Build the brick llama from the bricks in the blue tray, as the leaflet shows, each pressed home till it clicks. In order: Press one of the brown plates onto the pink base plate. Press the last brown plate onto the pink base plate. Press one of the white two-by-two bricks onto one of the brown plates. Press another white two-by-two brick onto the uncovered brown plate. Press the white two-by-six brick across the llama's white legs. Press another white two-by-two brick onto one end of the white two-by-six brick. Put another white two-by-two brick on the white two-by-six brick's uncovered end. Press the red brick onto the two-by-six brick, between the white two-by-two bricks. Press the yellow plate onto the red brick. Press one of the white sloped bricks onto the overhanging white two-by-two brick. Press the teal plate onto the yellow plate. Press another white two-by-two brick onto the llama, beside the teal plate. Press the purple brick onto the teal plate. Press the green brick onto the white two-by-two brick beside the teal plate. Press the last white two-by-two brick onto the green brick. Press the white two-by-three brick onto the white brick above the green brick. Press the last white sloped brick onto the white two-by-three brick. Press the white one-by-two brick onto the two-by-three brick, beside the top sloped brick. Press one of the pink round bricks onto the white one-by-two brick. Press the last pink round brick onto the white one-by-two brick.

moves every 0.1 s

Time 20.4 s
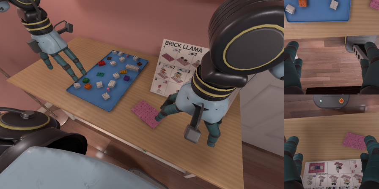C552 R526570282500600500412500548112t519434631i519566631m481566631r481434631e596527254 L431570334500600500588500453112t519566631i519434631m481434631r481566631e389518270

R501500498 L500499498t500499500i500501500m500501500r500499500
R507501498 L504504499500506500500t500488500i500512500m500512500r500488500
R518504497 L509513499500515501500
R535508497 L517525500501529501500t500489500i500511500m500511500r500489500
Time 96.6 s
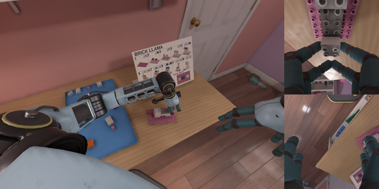C552 R571580279500600500412500548112t519434631i519566631m481566631r481434631e619540221 L542641337536593502487503599024t518519630i519478631m481495625r481505625e450599311

L500501498
L500503498
L500505499
L500507500
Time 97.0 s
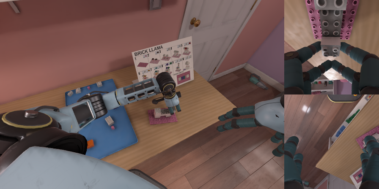C552 R571580279500600500412500548112t519434631i519566631m481566631r481434631e619540221 L542641337536593502487503599024t518519630i519478631m481495625r481505625e451599311

L501508500
L501507500
hold
hold
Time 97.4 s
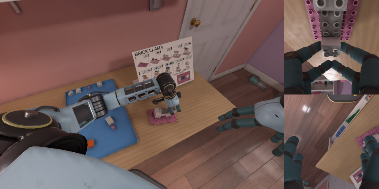C552 R571580279500600500412500548112t519434631i519566631m481566631r481434631e619541222 L543642338536593502487503599024t518519630i519478630m481495625r481505625e452599312

hold
L500502499t500488496i501522491m500511494r500489494
L500499499t500501500i500501500m500499500r500499500
Lt500502500i500498500m500498500r500502500
L500497499t500504500i500496500m500496500r500504500
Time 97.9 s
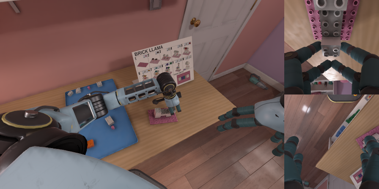C552 R571580279500600500412500548112t519434631i519566631m481566631r481434631e619540222 L543642337536593502487503599028t518521630i519477631m481493626r481506626e451599311

L498486499t500509500i500491500m500486502r500515502
L492475498501503500500t500510501i500490500m500483504r500517504
L470472498502511503500t500505501i500496500m500483504r500517504e480493507
L447477498503521505500t501495501i500506500m500497503r500503503
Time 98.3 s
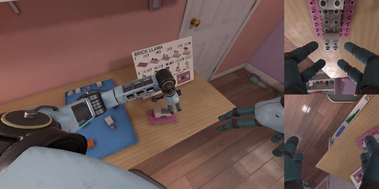C552 R571580279500600500412500548112t519434631i519566631m481566631r481434631e619540221 L539636337535594502491502600046t518530631i519468631m481478629r481521629e448597313

L428486497504528506500t501489501i500512501m500501502r500499502
L418493497504532507500i500511500m500503501r500497501
L414498497503534507500t500495500i500505500m500503501r500497501
L413501497502534507500t500497499i500503499m500503499r500497499
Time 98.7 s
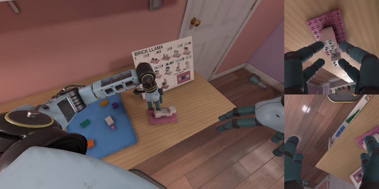C552 R571580279500600500412500548112t519434631i519566631m481566631r481434631e619540221 L514632336528596496525497597025t519520632i519479631m481479631r481521631e428592313

L413501497501534506500t500499499i500502500m500502500r500498500
L413501496501534506500
L412500496500534505500
L412500497499534505500
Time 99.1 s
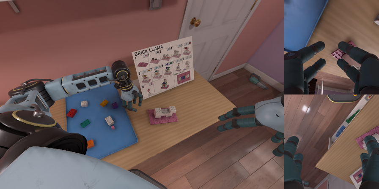C552 R571580279500600500412500548112t519434631i519566631m481566631r481434631e619540221 L485632335519597489560497580022t519519631i519481631m481481631r481519631e405578308

L411500498498534504500
L411499498498534503500
L410499499497534502500
L410498499496533502500
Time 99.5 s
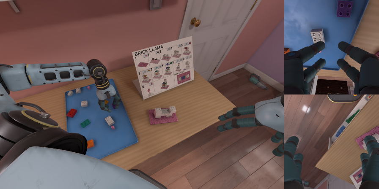C552 R571580279500600500412500548112t519434631i519566631m481566631r481434631e619540221 L455633334510598481587501550022t519519631i519481631m481481631r481519631e392553301

L410498500496533501500
L410498500495533501500
L410498501495533500500
L411498501494533499500
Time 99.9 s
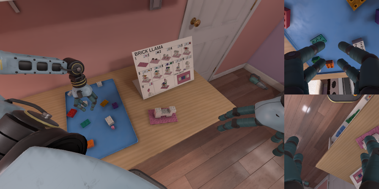C552 R571580279500600500412500548112t519434631i519566631m481566631r481434631e619540222 L428633334502597474598503518022t519519631i519481631m481481631r481519631e391535296

L414503502493532499500
L422509501493529499500
L444517500495521499500
L467522499497513500500
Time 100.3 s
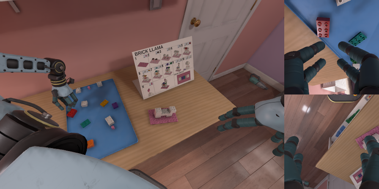C552 R571580279500600500412500548112t519434631i519566631m481566631r481434631e619540222 L398635335494594468598500480022t519519631i519481631m481481631r481519631e391534295

L486518499
L495510499
hold
hold
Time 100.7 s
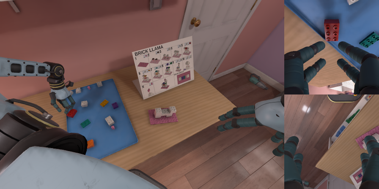C552 R571580279500600500412500548112t519434631i519566631m481566631r481434631e619540221 L394640335492594467597500475022t519519631i519481631m481481631r481519631e391538296

hold
hold
L501509499
L502519499500499500500
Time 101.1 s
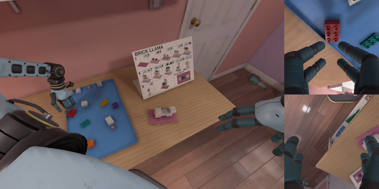C552 R571580279500600500412500548112t519434631i519566631m481566631r481434631e619540222 L394641335491594467597500475022t519519631i519481631m481481631r481519631e391538296

L502525499
L501523500
L501517499
L501510499t500496500i500505500m500505500r500495500
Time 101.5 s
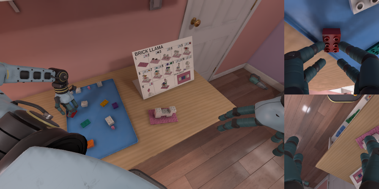C552 R571580279500600500412500548112t519434631i519566631m481566631r481434631e619540221 L395649335492594466597500476022t519519631i519481631m481481631r481519631e391545298

L501505498
Li500505500r500495500
Lt499500500i500502500m500501500r500499500
Lt500490496i500517493m500515494r500485494
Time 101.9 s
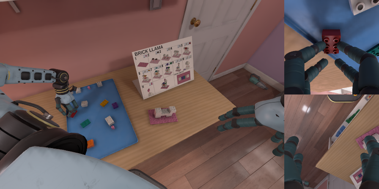C552 R571580279500600500412500548112t519434631i519566631m481566631r481434631e619540222 L395649335492594467597500476018t518517631i519482632m481486631r481514631e391546298

Lt500481491i500530484m500527485r500473485
Lt500479490i500534481m500530482r500470482
L500500499t500479490m500523485r500477485
L500497499t500479489i500533480m500523485r500477485
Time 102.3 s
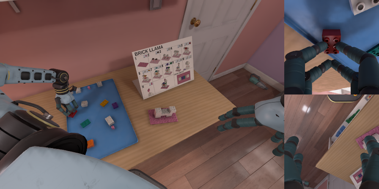C552 R571580279500600500412500548112t519434631i519566631m481566631r481434631e619540222 L395649335491594467597500476013t518514630i519485630m481495627r481505627e391546298

L500485499t500478489i500534479m500524484r500476484
L503470499500498500500t500479490i500533481m500522486r500478486
L520455497502492501500t500484493i500526487m500515491r500485491
L540449496504484502500t500488495i500521491m500510495r500490495
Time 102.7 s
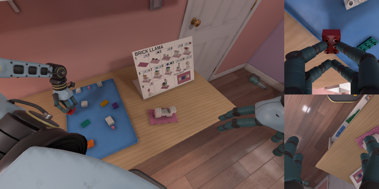C552 R571580279500600500412500548112t519434631i519566631m481566631r481434631e620540221 L398639335492594468598501480013t518514630i519485631m481495627r481505627e391539296

L563459495506475502500t500485494i500525488m500514492r500486492
L580475494507468502500t500483492i500528485m500518489r500482489
L590489494507464501500t500480491i500532482m500521487r500479487
L594495495507463500500t500478489i500535479m500524484r500476484
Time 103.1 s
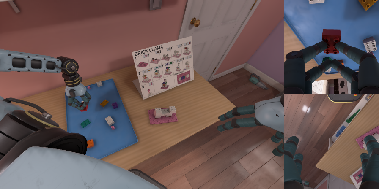C552 R571580279500600500412500548112t519434631i519566631m481566631r481434631e619540222 L425631334500597475599504516013t518514630i519485631m481495627r481505627e392532295

L595496496506462499500t500476487i500538475m500527481r500473481
L595496496505462499500
L595496497504461498500
L595496498504461497500e516590518
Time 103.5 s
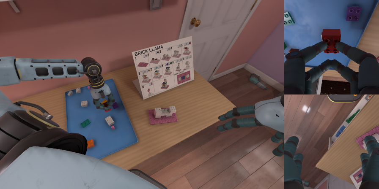C552 R571580279500600500412500548112t519434631i519566631m481566631r481434631e619540222 L456630333509598482582503557013t518514630i519485631m481495627r481505627e392548300

L594496500503461496500
L595495500503462495500
L595495500502462495500
L594494500501462494500
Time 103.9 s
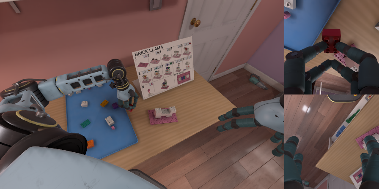C552 R571580279500600500412500548112t519434631i519566631m481566631r481434631e619541221 L488630334520598491549498587013t518514630i519485631m481495627r481505627e405578307

L593494500500462493500
L591495499499462492500
L588496499498463492500
L582499499497466492500
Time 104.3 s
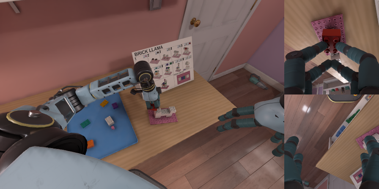C552 R571580279500600500412500548112t519434631i519566631m481566631r481434631e619540221 L518629335529596500507498600013t518514630i519485631m481495627r481505627e429593312

L561506499498474493500
L538513499499484495500
L517513499500492497500
hold
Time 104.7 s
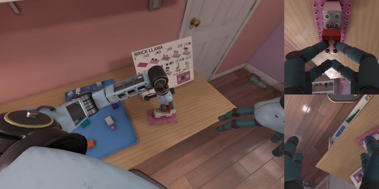C552 R571580279500600500412500548112t519434631i519566631m481566631r481434631e618540221 L531631335533594504488500599013t518514630i519485631m481495627r481505627e442598312

hold
Lt500481491i500531482m500520487r500480487
L500500500t500486494i500523489m500512493r500488493
Lt500489496i500519492m500508496r500492496
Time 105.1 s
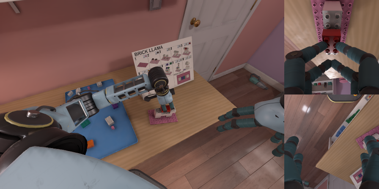C552 R571580279500600500412500548112t519434631i519566631m481566631r481434631e619541221 L532632335533594504487500599013t518514630i519485631m481494627r481505627e442598311

hold
L500499499500500498500m500509496
L500499500500500496500
L500502500500500496500
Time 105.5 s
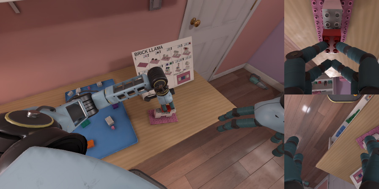C552 R571580279500600500412500548112t519434631i519566631m481566631r481434631e619541221 L532632335536593504487500599013t518515630i519485631m481494628r481505628e442598311

L500508500
L500512499
L500512499
L500508500500500499500
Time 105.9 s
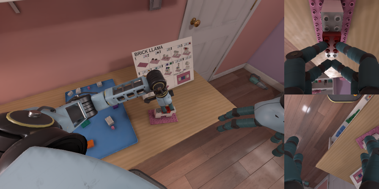C552 R571580279500600500412500548112t519434631i519566631m481566631r481434631e619541221 L532636335537593504487501599013t518515630i519485631m481494628r481505628e441599310

L499505501
L499503500
L499501498
L499501498t500488495i500520490m500511494r500489494
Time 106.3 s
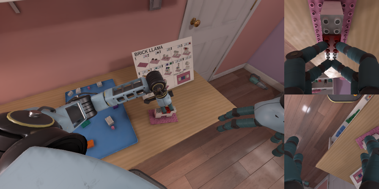C552 R571580279500600500412500548112t519434631i519566631m481566631r481434631e619541221 L532637335538593504487501599013t518515630i519485631m481494628r481505628e440600310

L499501499t500485494i500524488m500515492r500485492
Lt500489496i500518492m500509496r500491496
L500501499t500488495i500520490m500511494r500489494
L500503498t500485494i500524488m500515492r500486492
L501507499t500482492i500528485m500518489r500482489
L502512500t500480490i500531482m500521486r500479486
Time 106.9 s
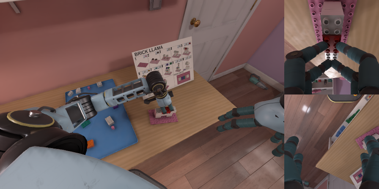C552 R571580279500600500412500548112t519434631i519566631m481566631r481434631e619541222 L533637335538592504487501599013t518515630i519485631m481494628r481505628e440600310

L503516500t501477489i500534479m500524484r500476484
L504517500t501475487i500537476m500527481r500473481
L503516500i500537476
hold
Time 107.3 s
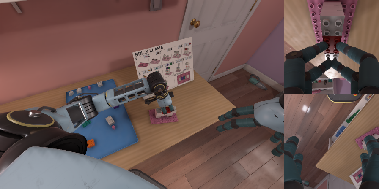C552 R571580279500600500412500548112t519434631i519566631m481566631r481434631e620541223 L534639337538593505487500599013t518515630i519486630m481495627r481505627e442600311

L503516500499500500500
hold
hold
L501507500t500475487i500536477m500526482r500474481
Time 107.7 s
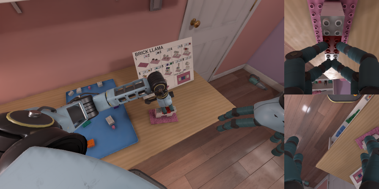C552 R571580279500600500412500548112t519434631i519566631m481566631r481434631e620541223 L534639337537593504487500599013t518515630i519486630m481495627r481505627e443600311

L500501499500500500500t500481492i500528485m500518489r500482489
L500499499t500495498i500509496m500500499r500500499
L500497499t500504501i500495501m500486504r500514504
L496487500501499499500t500506501i500493501m500485504r500516504
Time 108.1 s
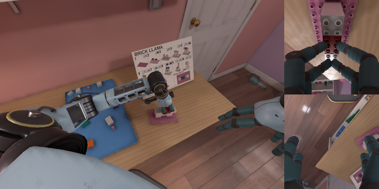C552 R571580279500600500412500548112t519434631i519566631m481566631r481434631e619541222 L533638335536593504487501599014t518515630i519485630m481494628r481506628e441600310

L488477502500497499500t500507501i500492501
L466478509500491500500t500504501
L442487515499485502500t500499500i500500501m500499500r500501500
L424498521498480502500i500502500
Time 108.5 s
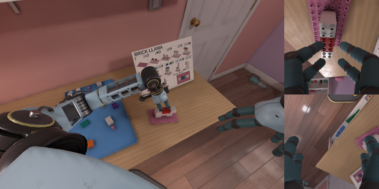C552 R571580279500600500412500548112t519434631i519566631m481566631r481434631e619540221 L523632338535593507479500598027t518521631i519478631m481480631r481520631e433597310

L416505523498479502500
L414508523499478502500
L414509523499478503500e437469478
L414509523500477503500e441461477
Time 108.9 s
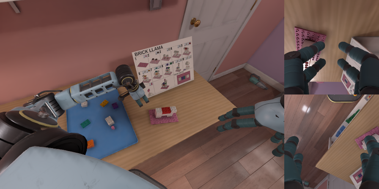C552 R571580279500600500412500548112t519434631i519566631m481566631r481434631e619541221 L499634345532594513458501591023t518520631i519480631m481481631r481519631e410589304

L416509522500478502500
L428507519500482501500
L442504514500486501500
L453503511501488501500
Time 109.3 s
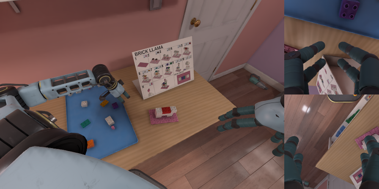C552 R571580279500600500412500548112t519434631i519566631m481566631r481434631e619540221 L470636353526594520436501577023t518519631i519481631m481481631r481519631e395572297

L459503510501489501500e485460495
L452505513501487500500e487496478
L440507515501484500500e487523462
L439512513501485500500
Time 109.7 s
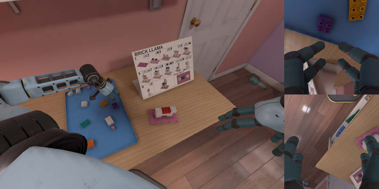C552 R571580279500600500412500548112t519434631i519566631m481566631r481434631e619541221 L454638358523594525425501566022t518519631i519481631m481481631r481519631e389567291

L452517508501489501500
L474515504500493501500
L489509501
hold
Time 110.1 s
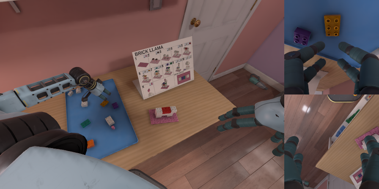C552 R571580279500600500412500548112t519434631i519566631m481566631r481434631e619540222 L442643361521594528419501558022t518519631i519481631m481481631r481519631e388572285

hold
hold
hold
hold
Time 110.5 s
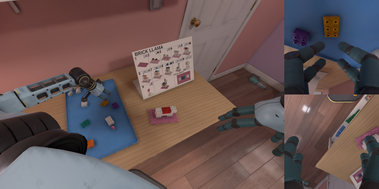C552 R571580279500600500412500548112t519434631i519566631m481566631r481434631e619540222 L442643361520594528419500558022t518519631i519481631m481481631r481519631e388572285

L501510500501499500500
L501520500501498500500
L501525500
L500523499500499500500
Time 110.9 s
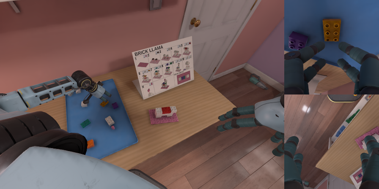C552 R571580279500600500412500548112t519434631i519566631m481566631r481434631e619540222 L442648361520594528418500557022t518519631i519481631m481481631r481519631e389572286

L500516499
L500510499t500495500i500505500m500505500r500495500
hold
Li500505500r500495500e501499503
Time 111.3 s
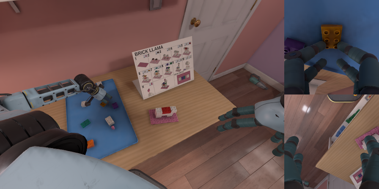C552 R571580279500600500412500548112t519434631i519566631m481566631r481434631e619540222 L442653361520594528418500557018t518517631i519483631m481484631r481516631e390573288

Lt500496499i500507498m500506498r500493498
Lt500495498i500508497m500506497r500493497
Lt500494498i500509497m500507497r500493497
L500498499t500494498i500509497m500506498r500495498
